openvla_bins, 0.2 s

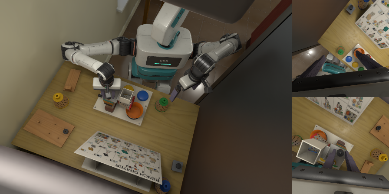R -206 -5 1038, -13 40 91, -99 -3 -13, 38. L 185 -21 932, -13 40 91, -85 43 -31, 128. Base. Camera 1171, 13 -40 -91

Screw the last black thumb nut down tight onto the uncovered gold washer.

129 126 124 128 128 128 77 128 128 128 128 128 128 255 128 128 128
